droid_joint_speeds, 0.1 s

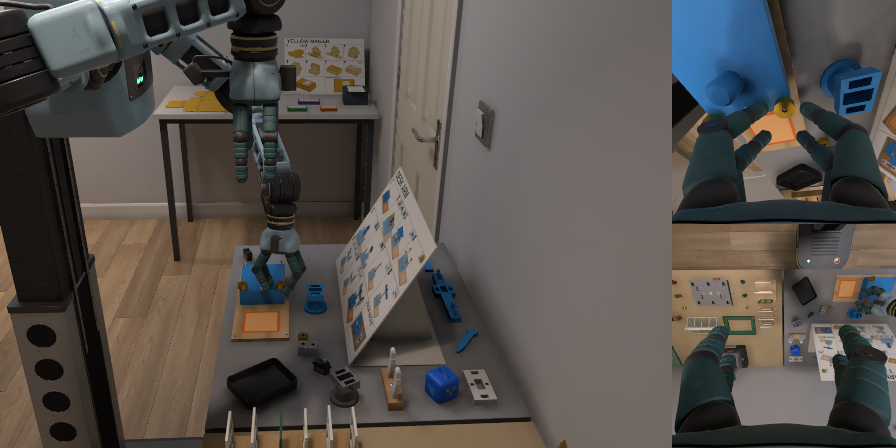R joints 1 96 18 128 -73 101 130, 343 -337 1291, 0 0 -100, 0 100 0, 112, tips 19 -66 131, 19 66 131, -19 66 131, -19 -66 131. L joints 49 22 -99 83 -122 56 54, 357 24 867, -5 -17 -98, 96 -27 0, 30, tips 19 23 131, 19 -23 131, -19 -23 131, -19 23 131. Torso joints 919. Base. Camera 387 -1146 1572, 7 90 -43, 100 -7 2

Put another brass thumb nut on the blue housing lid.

[0.00, 0.01, 0.00, 0.00, 0.00, -0.01, 0.00, 0.00, 0.000, 0.000, 0.000, 0.000, 0.000, 0.000, 0.000, 0.000, 0.000, 0.000, 0.000, 0.000, 0.17, 0.39, 0.16, 0.57, 0.00, 0.25, 0.49, 0.66, -0.001, 0.072, 0.001, 0.000, -0.056, -0.007, 0.000, -0.077, 0.000, 0.000, 0.075, 0.000, 0.001, 0.000, 0.000, 0.00]
